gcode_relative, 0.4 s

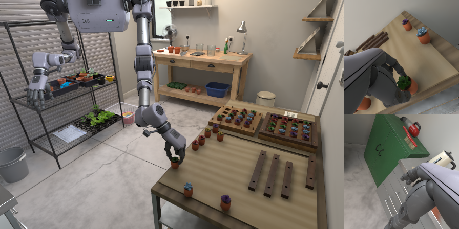R 259 -290 214, 0 0 -100, 100 0 0, 96, tips 15 -12 123, 26 105 124, 5 106 125, -16 106 122, -40 102 103. L 564 355 48, 0 0 -100, -50 -86 0, 16, tips 14 -24 124, 22 -67 125, 5 -44 71, -11 -40 63, -27 -38 57. Base. Camera 1235 317 622, -88 4 -46, 5 100 -2

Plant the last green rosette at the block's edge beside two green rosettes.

T2 G91 G1 X-11.0 Y9.0 Z64.0 A0.3 B0.3 C1.0 S1.2
T2 M100 (index) -0.1 1.0 -0.5
T2 M100 (middle) 0.0 0.0 -2.9
T2 M100 (ring) -0.1 0.0 -3.6
T2 M100 (little) 0.0 0.0 -1.6
